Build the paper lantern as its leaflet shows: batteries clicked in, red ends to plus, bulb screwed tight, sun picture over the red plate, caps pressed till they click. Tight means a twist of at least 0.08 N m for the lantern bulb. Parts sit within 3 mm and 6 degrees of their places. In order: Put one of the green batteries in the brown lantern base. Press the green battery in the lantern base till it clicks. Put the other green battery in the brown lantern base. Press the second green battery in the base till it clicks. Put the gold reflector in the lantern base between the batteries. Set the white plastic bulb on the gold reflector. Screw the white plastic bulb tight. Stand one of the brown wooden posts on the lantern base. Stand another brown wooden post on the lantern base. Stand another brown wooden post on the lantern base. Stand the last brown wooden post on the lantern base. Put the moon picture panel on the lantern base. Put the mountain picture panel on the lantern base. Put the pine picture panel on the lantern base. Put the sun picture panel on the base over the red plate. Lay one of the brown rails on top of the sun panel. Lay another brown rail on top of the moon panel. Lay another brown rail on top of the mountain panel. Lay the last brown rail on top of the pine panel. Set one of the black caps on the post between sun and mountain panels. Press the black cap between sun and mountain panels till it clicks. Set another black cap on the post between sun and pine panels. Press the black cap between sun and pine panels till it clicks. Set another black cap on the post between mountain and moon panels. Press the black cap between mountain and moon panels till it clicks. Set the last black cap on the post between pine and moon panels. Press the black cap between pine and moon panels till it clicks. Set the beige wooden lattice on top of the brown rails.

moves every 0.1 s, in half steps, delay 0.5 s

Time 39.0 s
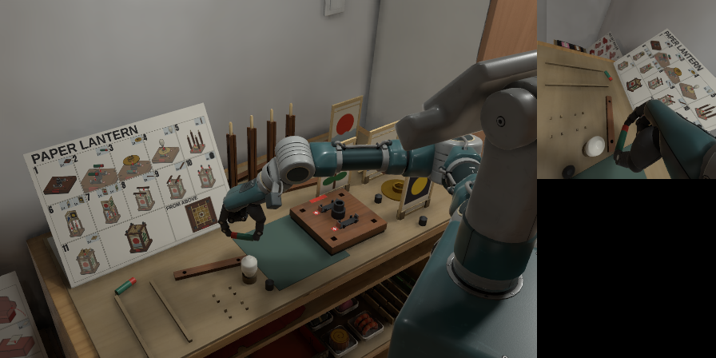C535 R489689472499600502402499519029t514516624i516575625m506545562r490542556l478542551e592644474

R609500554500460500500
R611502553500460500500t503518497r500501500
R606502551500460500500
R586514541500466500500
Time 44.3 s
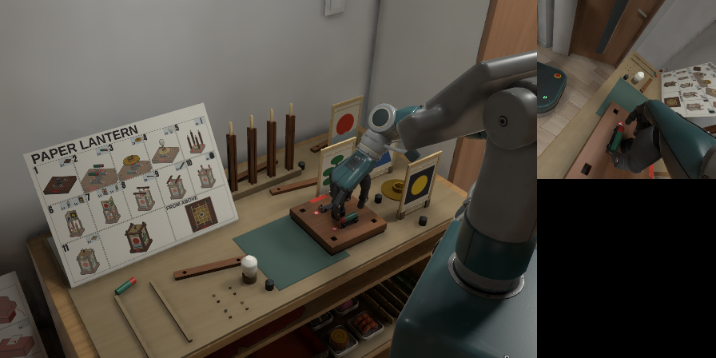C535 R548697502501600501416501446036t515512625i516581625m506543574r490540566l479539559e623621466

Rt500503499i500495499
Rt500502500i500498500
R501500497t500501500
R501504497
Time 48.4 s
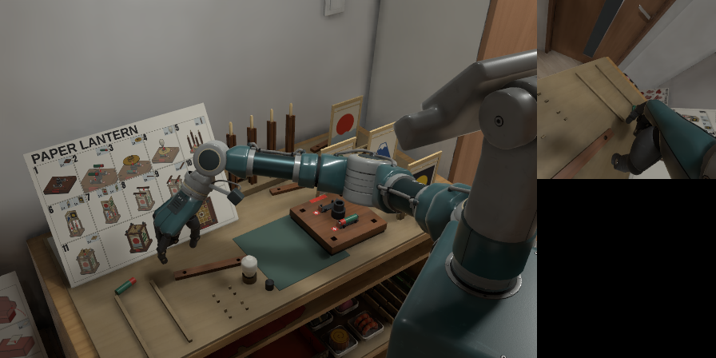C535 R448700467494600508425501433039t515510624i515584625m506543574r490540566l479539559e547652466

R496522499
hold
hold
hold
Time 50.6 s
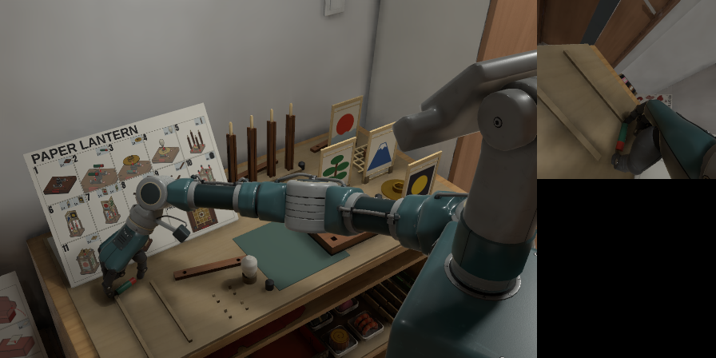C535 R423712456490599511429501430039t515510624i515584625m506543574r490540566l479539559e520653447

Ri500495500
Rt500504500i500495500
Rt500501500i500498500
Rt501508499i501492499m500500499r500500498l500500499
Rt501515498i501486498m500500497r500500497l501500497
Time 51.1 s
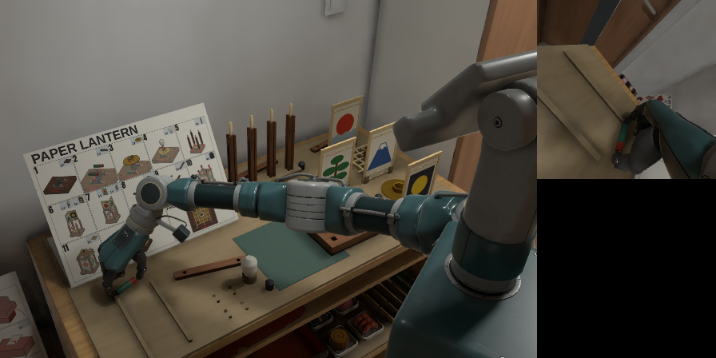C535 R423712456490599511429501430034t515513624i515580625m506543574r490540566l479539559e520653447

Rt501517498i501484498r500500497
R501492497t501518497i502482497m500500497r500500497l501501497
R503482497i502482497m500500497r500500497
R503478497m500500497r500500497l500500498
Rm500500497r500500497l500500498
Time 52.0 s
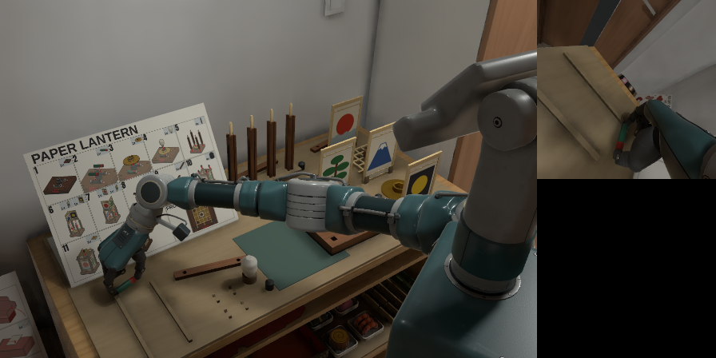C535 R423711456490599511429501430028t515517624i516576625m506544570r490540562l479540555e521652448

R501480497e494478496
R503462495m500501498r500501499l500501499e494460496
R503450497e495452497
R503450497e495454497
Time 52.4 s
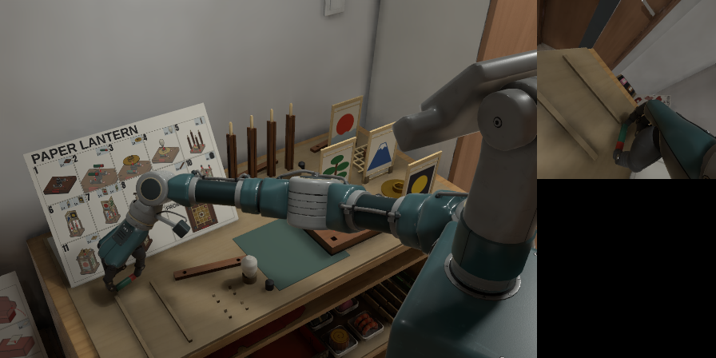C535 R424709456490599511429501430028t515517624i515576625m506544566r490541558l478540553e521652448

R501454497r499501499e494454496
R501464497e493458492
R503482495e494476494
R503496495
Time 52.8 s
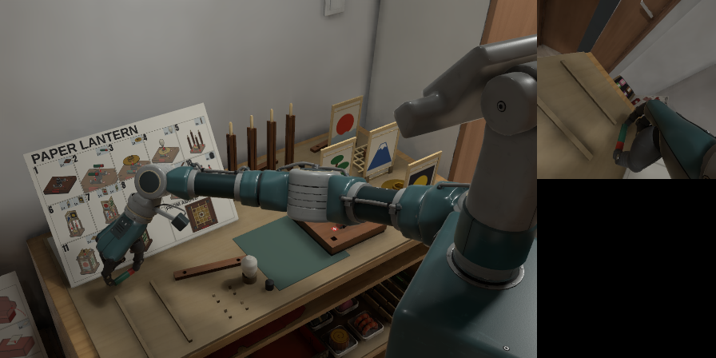C535 R423704456490599511429501430029t515517624i515576625m506544563r490542557l478541551e521648449

hold
hold
hold
R522496508499518498500
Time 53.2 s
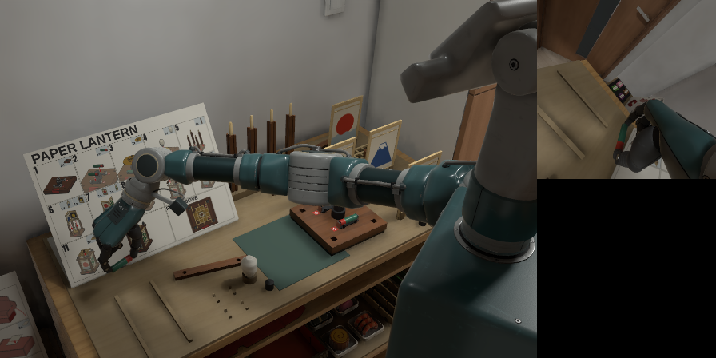C535 R424695456490599511429501430029t515517624i515576625m506545562r490542556l478542551e521637449

R544496519499538496500
R566498533497552497500
R573496536495562497500
R578498537495568497500
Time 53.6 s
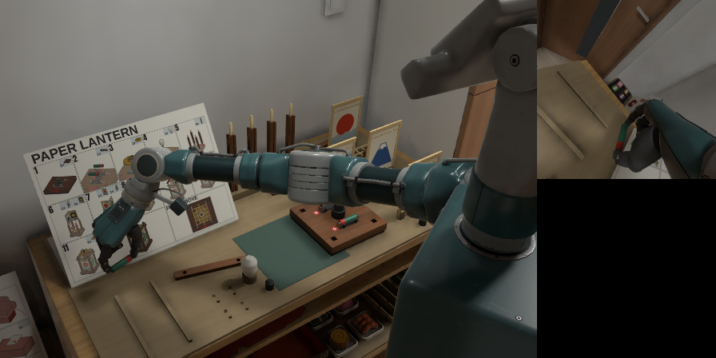C535 R424695456490599511429501430029t515517624i515576625m506545562r489542556l478542551e521637449

R577496535495570497500
R577498535493570498500
R576496538493570498500
R577498540493570498500
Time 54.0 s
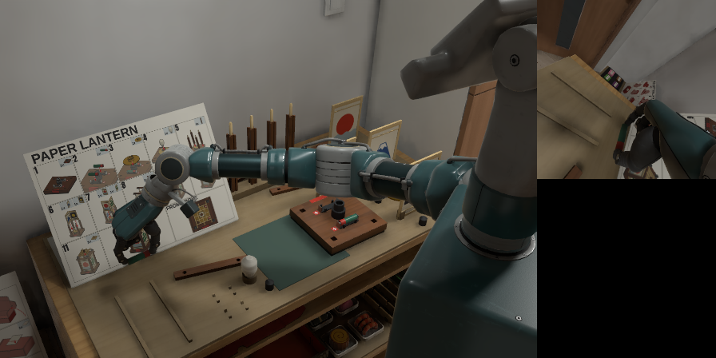C535 R434695462496599512411501454029t515517624i515576625m506545562r489542556l478542551e534640458

R579498541495568497500
R579498541496568499500
R577496540494570500500e552494510
R579498539494570502500
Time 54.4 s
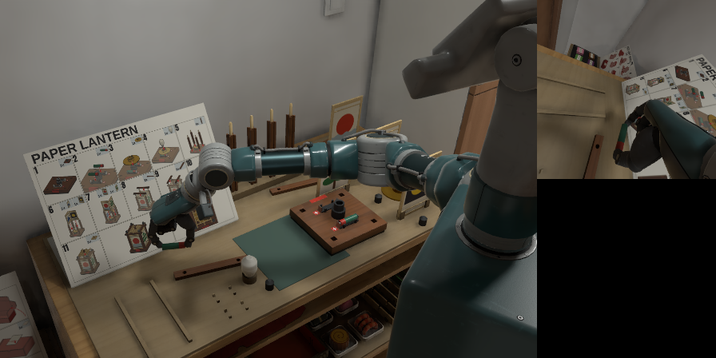C535 R451695470502600508400501504029t515517624i515576625m506545562r489542556l478542551e555641468

R579498541496570501500
R579498541496570501500
R579498539494570502500
R580498538496568501500
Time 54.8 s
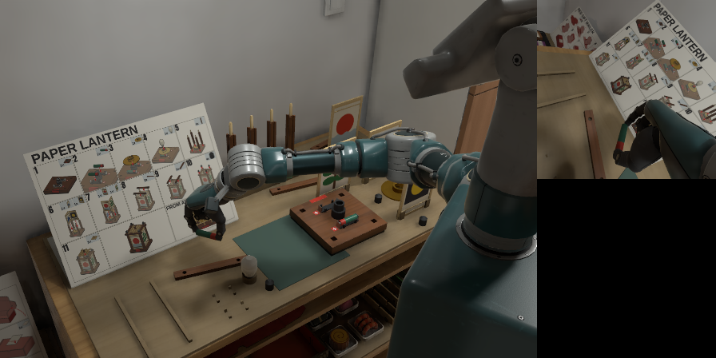C535 R468694479504600503415502552029t515517624i515576625m506545562r489542556l478542551e569641471

R580498538497568503500
R580498538497570503500e528490501
R580498538497570503500e526488502
R579498539499570503500e523490501
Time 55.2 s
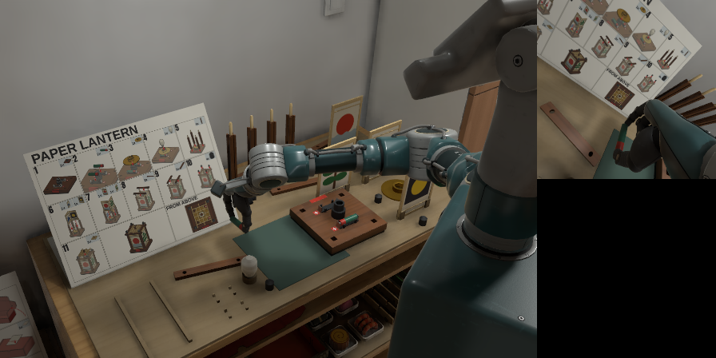C535 R485694488501600498452503588029t515517624i515576625m506545562r489542556l478542551e579640472

R579500539499568503500
R580500538499568503500
R580498538501570504500
R578496537501570504500
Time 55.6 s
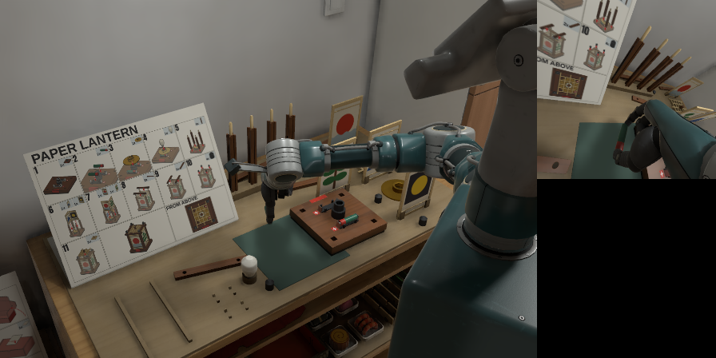C535 R503693497496600496502504600029t515517624i515576625m506545562r489542556l478542551e587639472

R575496536503566503500
R570498531503560501500
R560502526503550501500
R537516517502532499500
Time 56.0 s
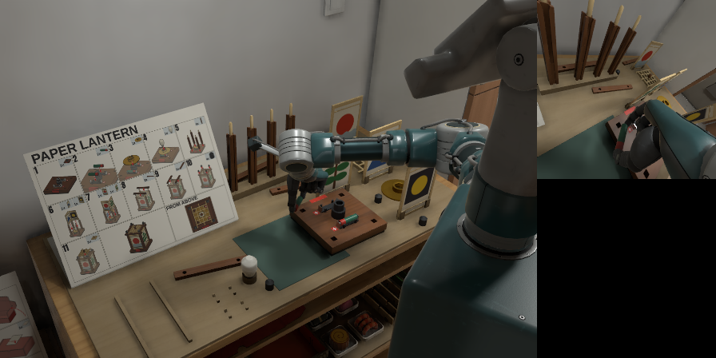C535 R520693505491600499551505586029t515517624i515576625m506545562r489542556l478542551e593637472

R517526507503516497500
R504520499
R501506497
hold
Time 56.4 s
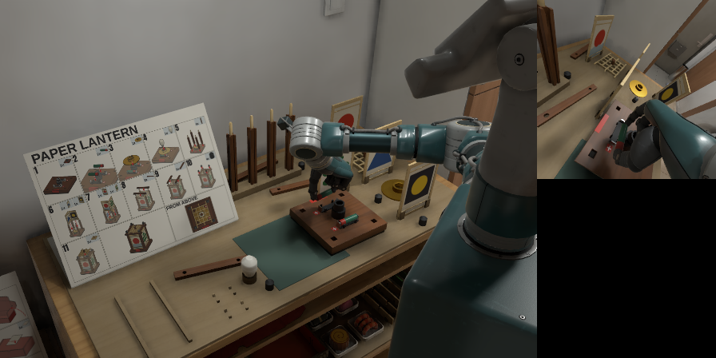C535 R536693513489599506585506553029t515517624i515576625m506545562r489542556l478542551e597636471

hold
R496502499501498497500
R492506501t500517497r500501500
R494504500502498499500
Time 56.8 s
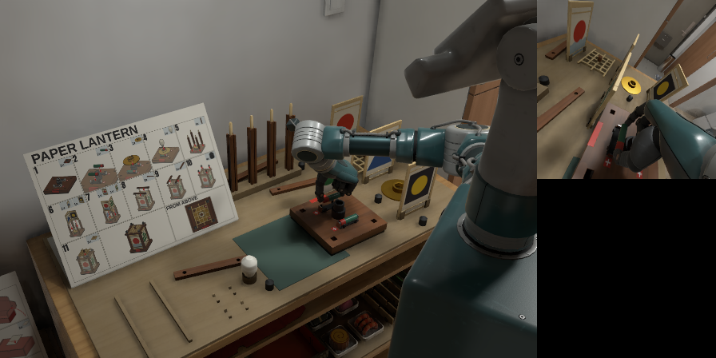C535 R539697515491599509590504543029t515517624i515576625m506545562r489542556l478542551e597637471

hold
hold
hold
R501500497
R501504496
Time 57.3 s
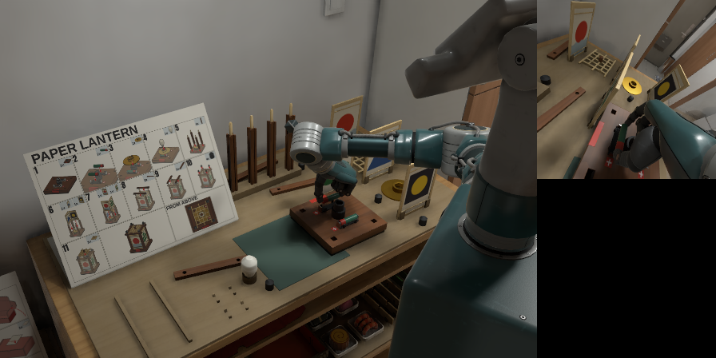C535 R539698516492599509590503544029t515517624i515576625m506545562r490543556l478542551e596638471

R501508496500502500500
R501510497
R501508497e499496503
R501508497
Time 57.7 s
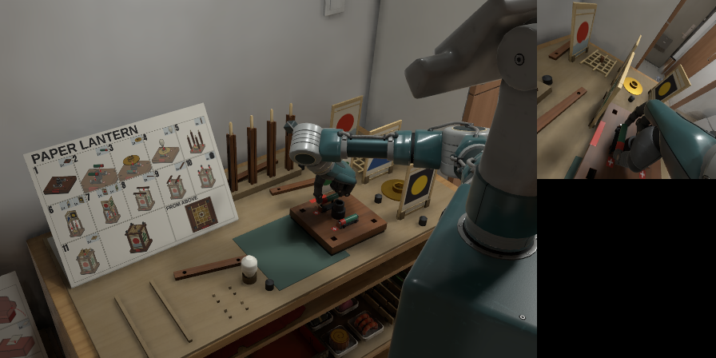C535 R538698516492599510589503545029t515517624i515576625m506545562r490543556l478542551e596638471

R501508497
R501498497
hold
R499498498
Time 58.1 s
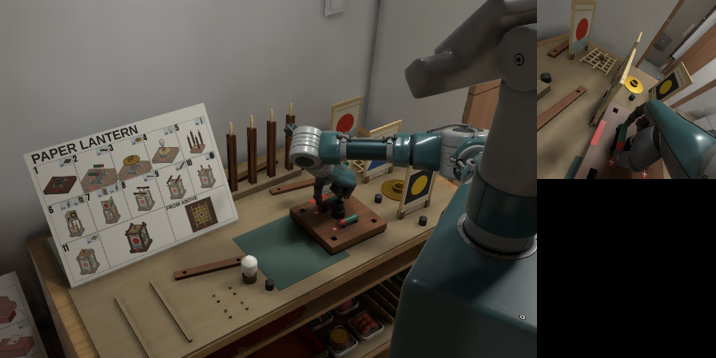C535 R539700516492599510590503544029t515517624i515576625m506545562r490543556l478542551e596639471

hold
hold
hold
Rt501514498i501486498
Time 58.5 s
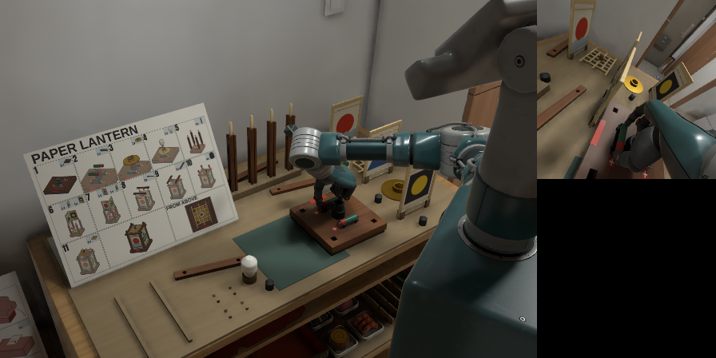C535 R539700516493599510590502544029t515517624i515576625m506545562r490543556l478542551e595638471

Rt500505499i500495499
Rt500499500i500501500
Rt500499500
Rt500499500i500502500
Rt500498500i500502500
Rt500497500i500503500
hold
Rm500499505r500498503l501498504
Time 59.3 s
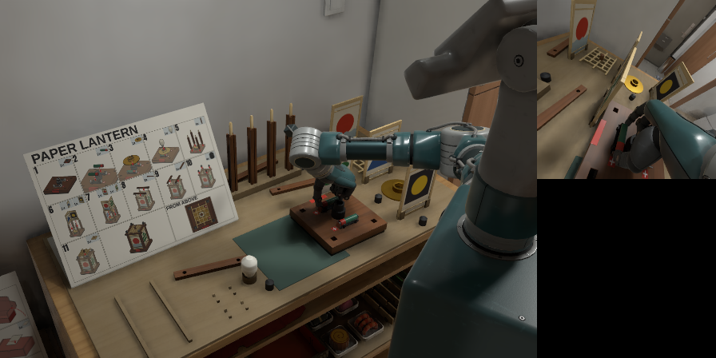C535 R539701516492599510590503544031t514515624i515578625m506545562r490543556l478542551e595638471

Rm500498507r500499503l500499503
R501498497500498500500m500499509r500498506l501498505
R499488498494494496500m500500506r500499504
R497478499491490492500m500501504l500500503
R496478501490486489500r500500502l500500503
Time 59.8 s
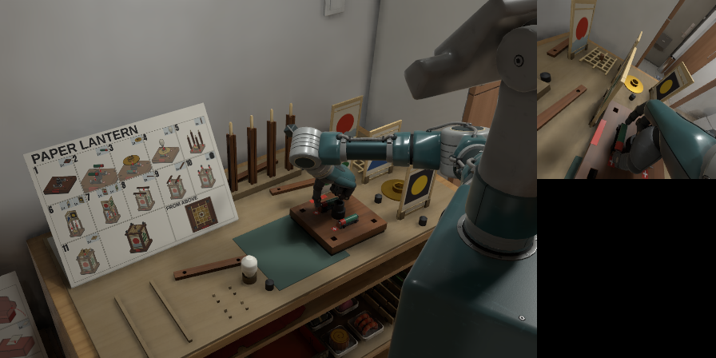C535 R539701516492599510590503544036t514512624i515581625m506545562r490543556l478542551e595638471

R498486501490486489500r500500502l500500502
R499492498493490492500m500500501r500500502
Rr500500502l501500501
hold
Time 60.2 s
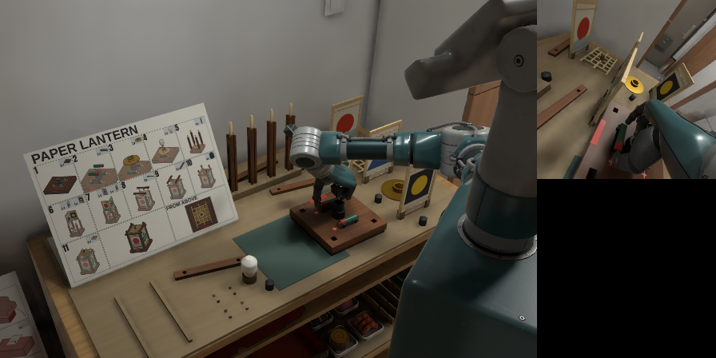C535 R539700516493599508589502546036t514512624i515581625m506543572r490541562l479539556e595638471

hold
Rt501505500i500495500
Rt501511500i500489500
Rt501512500i500488500
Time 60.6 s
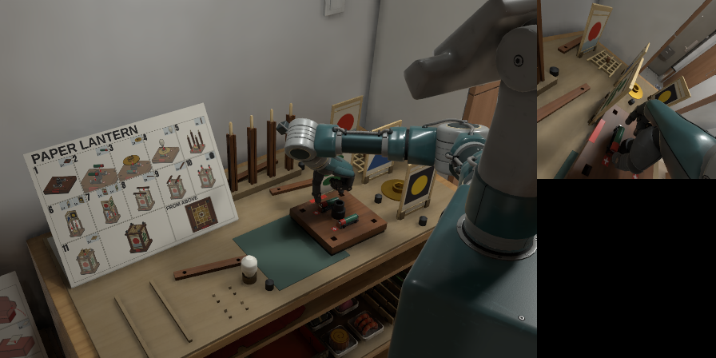C535 R538697516500600500585500553036t514512624i515581625m506544574r490541564l478539559e593637472

Rt500511500i500493500
Rt500502500i500495500
Rt500502500
hold
Rt500507498i500493498m500500499r500500499l500500499
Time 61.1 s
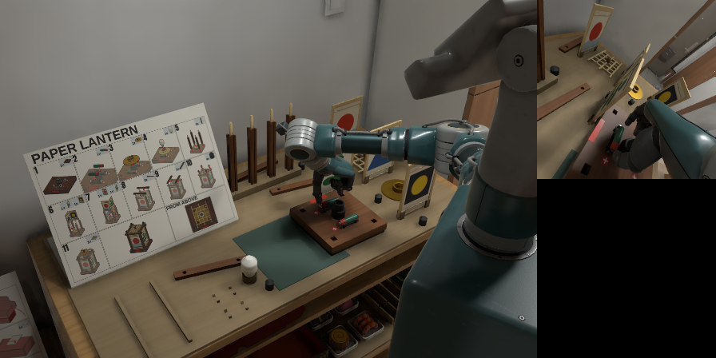C535 R538697516501600500584499554029t515516624i515576625m506544574r490541566l479539560e593637472

Rt500502500i500499500m500500501r500499500l500499500
Rt500504499i500495499m500500499l500500499
R499500498t500498501i500502501m500500501r500500501l500500501
R499506498t500499501
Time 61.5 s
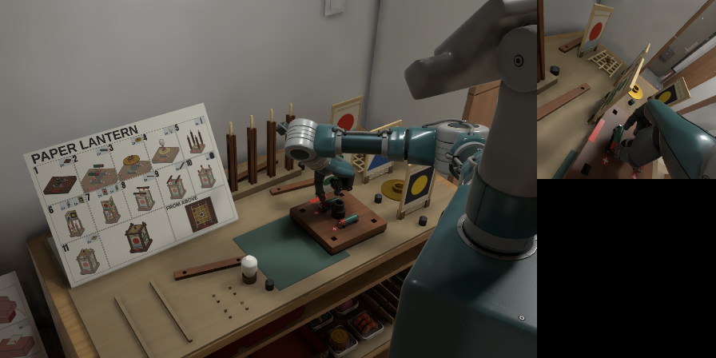C535 R538697516501600500584499554016t515524624i515568626m506544574r490541566l479539560e593637472

R501510497
R501510497
R501510497
R501512497
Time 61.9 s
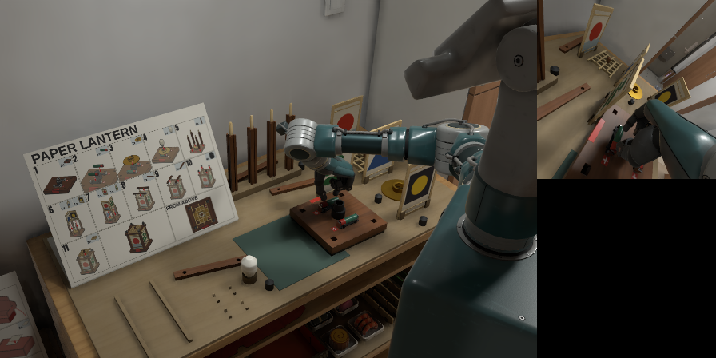C535 R538697516501600500584499554010t515529624i515563625m506543574r490540566l479539559e593637472

R501514496i499501500
R501518496
R501516497
Rt501500500
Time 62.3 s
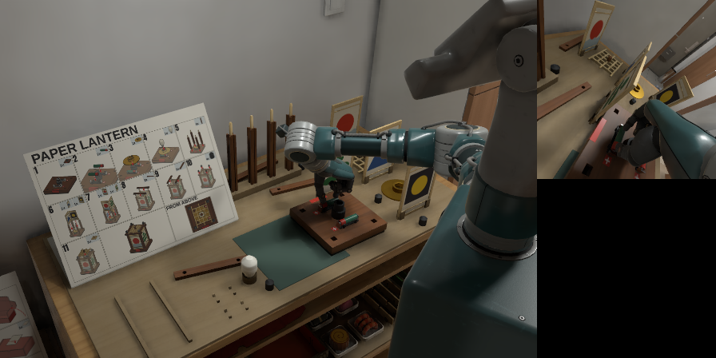C535 R538698516500600500584499554013t515527625i516566626m506543575r490540566l478539560e593638472

R503514495
hold
hold
R503488495t502495500i500506500
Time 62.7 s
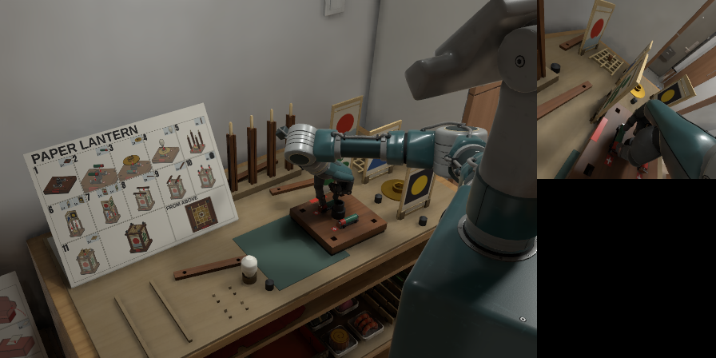C535 R538700516500600501584499554013t514527624i515566625m506543575r490540566l478539560e592639471

R508466499t502488500i499513500
R538462519t501486500i500514500
R572474537t499491500i500508500
R594492548500502500500t499496500
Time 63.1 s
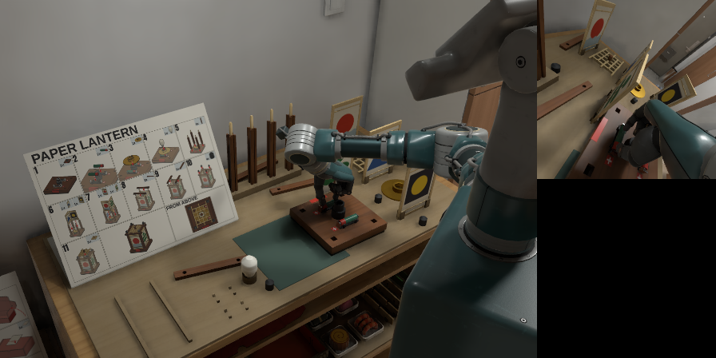C535 R538700516500600501584500554013t514527624i515566625m506543575r490540566l478539560e592639471

R601506555500504500500
R601514557500506500500
R601516555502506499500
R603516554502506499500
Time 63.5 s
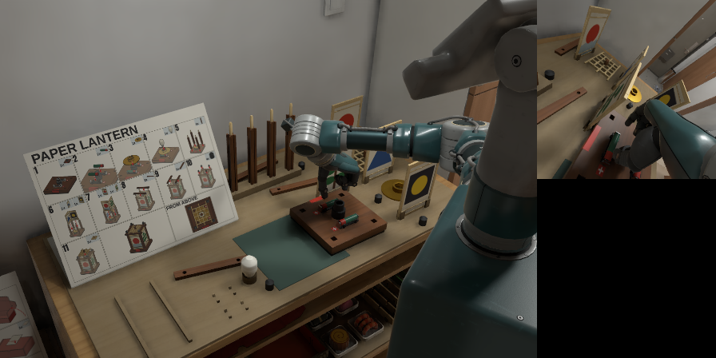C535 R544695519501600500584499554031t516515624i515579625m506543575r490540566l478539560e596636472

R599514551500506500500
R587510547500506500500
R570512538502504499500
R541520522
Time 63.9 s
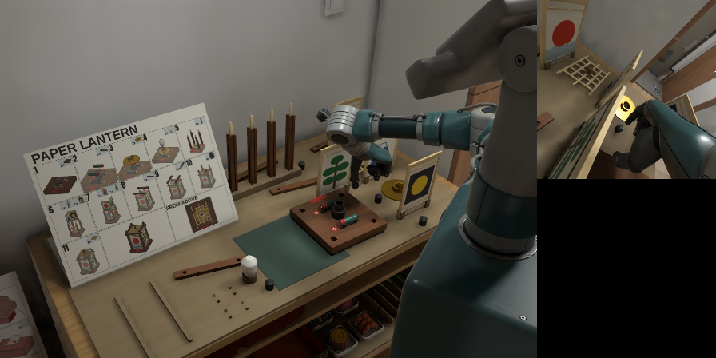C535 R566697531501600500586499551034t515513624i515580625m506543575r490540566l478539560e608628471

R516526505
R503520497
hold
hold
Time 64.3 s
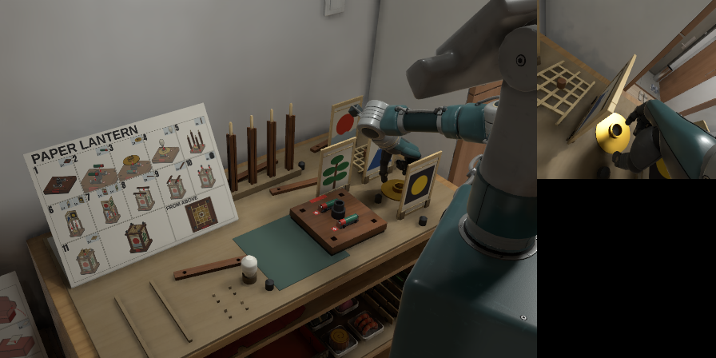C535 R586700542501600500588499547034t515513624i515580625m506543575r490540566l478539560e613623469

hold
R499512498501502502500e489506504
R499526498
R497526497
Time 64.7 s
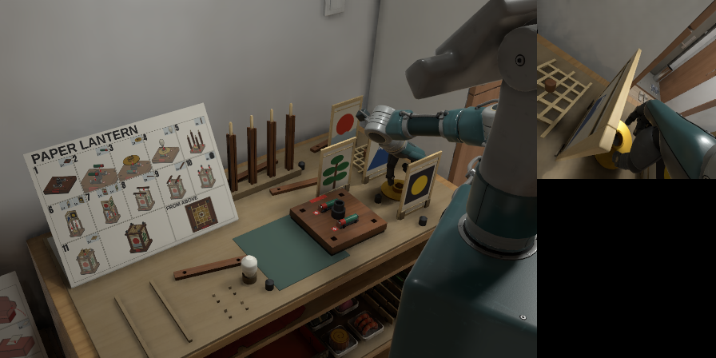C535 R589704544501600500588499547034t515513624i515580625m506543575r490540566l478539560e613625469

R499520496
R501510497
hold
hold
R501498496
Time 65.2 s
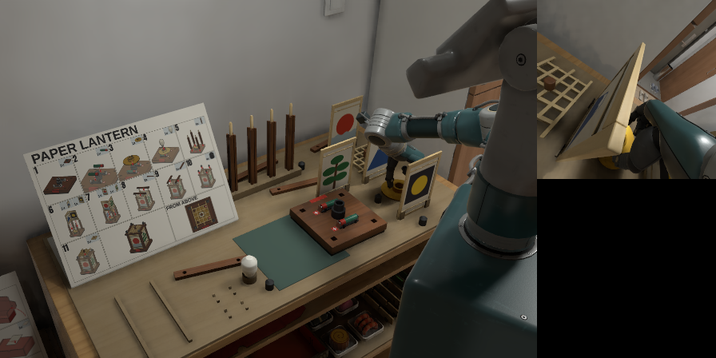C535 R589707545500600501589500546034t515513624i515580625m506543575r490540566l478539560e612626470

Rt500504500i500497500
Rt500506500i500495500
Rt500506500i500495500
Rt500505500i500495500
Rt500504500i500494500
Rt500504500i500494500
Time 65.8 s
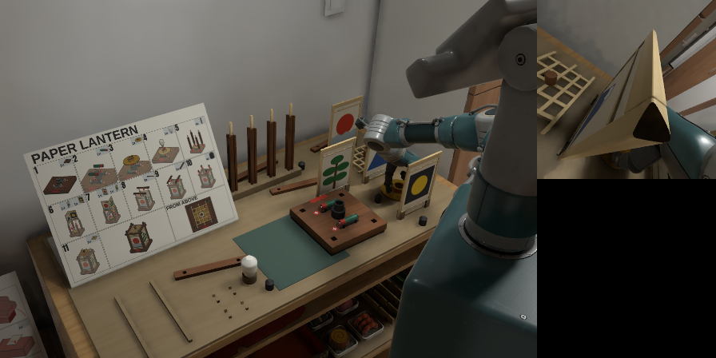C535 R589710544500600501589499546034t515513624i515580625m506543575r490540566l478539560e611627470

Rt500504500i500494500
Rt500504500i500497500
Rt500503499i500495499m500500499l500500499
Rt501511498i502487497m500500497r500500498l501500498
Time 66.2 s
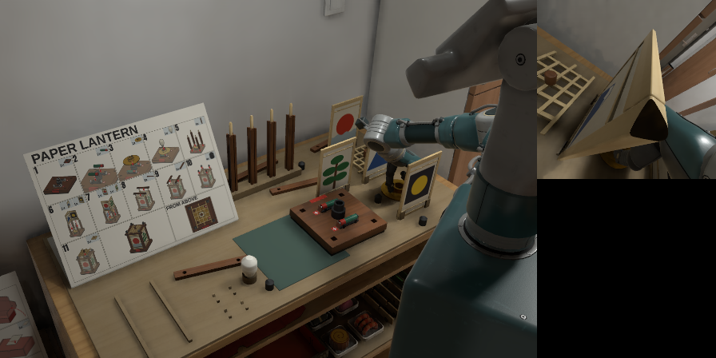C535 R589710544500600501589499546025t515519624i515575626m506543575r490540566l478539560e611627470

Rt501518495i503480494r500500497l501500497
Rt502520495i503480494m500500497r500500497
R501492497t502521494i503480494m500500497r500500497l501500497
R501468497502498499500i502480494m500500497r500500497
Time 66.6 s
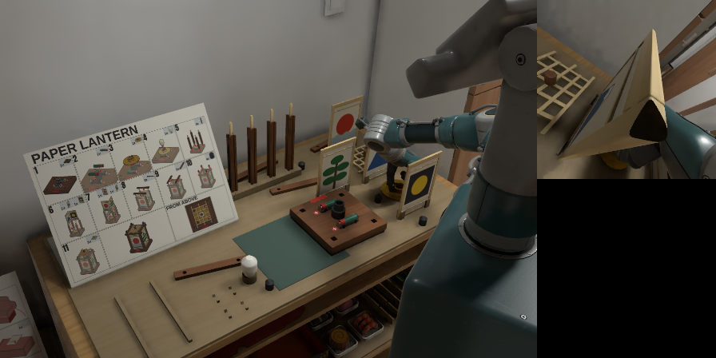C535 R589710544500600501589499546020t515522625i515571626m506543575r490540566l478539560e611627469

R496440495502494499500t502518496i502483495m500500497r500500497l501501498
R478422478501484502500t501511498i500489497m500500497r500500497l500500498
R452420459499474503500t502513497i502487497m500500497l500500498
R429438440498472501500t502516496i502485496m500500497r500501497l500500498
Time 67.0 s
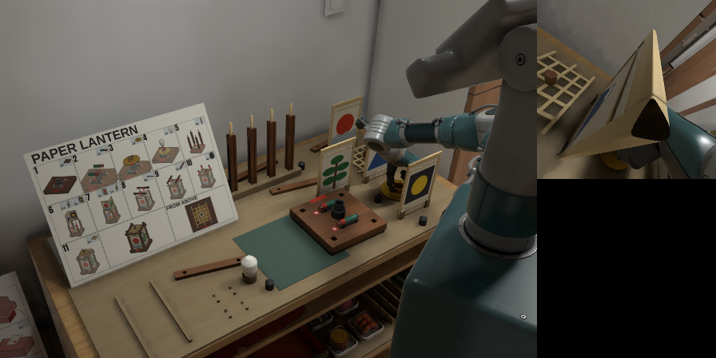C535 R589710544500600501589499546017t515523624i516568625m506543571r490540563l479539557e611627469

R410462427498472501500t502518495i502483495m500500497l500501498
R402476421498472501500t502520495i502481495m500501498
R401480419499472503500t502520495i503480494m500501498r500501499l500501499
R403480419499474503500m500501499l500501499
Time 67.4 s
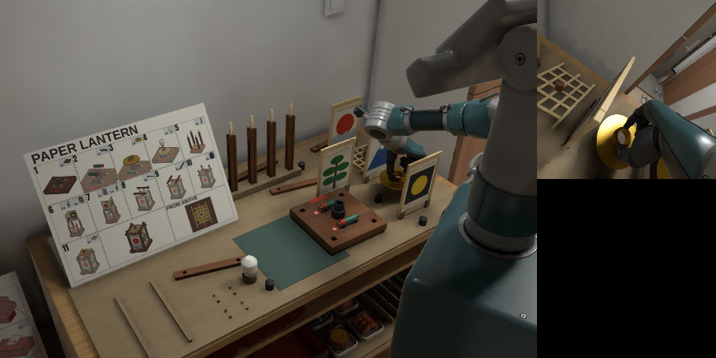C535 R585698542500600501584499554018t515523624i515568625m506544567r490540560l479539554e615620469

R406480422498474501500r499501499
R416484431498476501500
R430494443498482501500
R461514467498490501500
